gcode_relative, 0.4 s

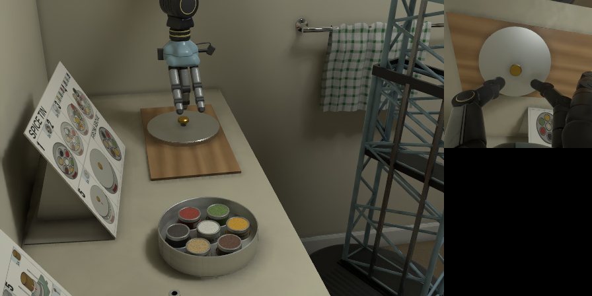R 444 -472 116, 2 4 -100, 39 92 5, 52, tips 0 -39 176, 30 123 159, 0 37 178, -30 123 158. Camera 1235 704 711, -55 -69 -47, -78 62 2

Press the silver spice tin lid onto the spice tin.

G91 G1 X-2.7 Y0.7 Z-21.7 A0.0 B0.0 C0.0 S38.4
M100 (thumb) 0.0 7.1 -1.0
M100 (index) 0.0 -3.3 2.2
M100 (middle) 0.0 -10.7 -2.2
M100 (ring) 0.0 -2.7 2.6
